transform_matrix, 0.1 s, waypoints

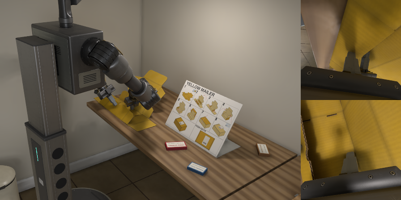R 526 76 18, 27 45 -85, 95 -25 17, 0. L 433 140 53, 29 -55 -79, 95 5 31, 0. Base. Camera -686 -1290 887, 65 64 -41, 71 -70 3
right matrix: 0.133 0.953 0.272 0.526 0.856 -0.249 0.454 0.076 0.500 0.173 -0.849 0.018; gripper: 0.000
left matrix: 0.131 0.949 0.288 0.433 0.836 0.050 -0.546 0.140 -0.533 0.312 -0.787 0.053; gripper: 0.000
base: 0.000 0.000 0.000

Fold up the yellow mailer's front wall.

right matrix: 0.135 0.954 0.267 0.524 0.864 -0.246 0.440 0.075 0.485 0.171 -0.857 0.006
left matrix: 0.126 0.947 0.294 0.443 0.839 0.056 -0.541 0.140 -0.529 0.315 -0.788 0.041
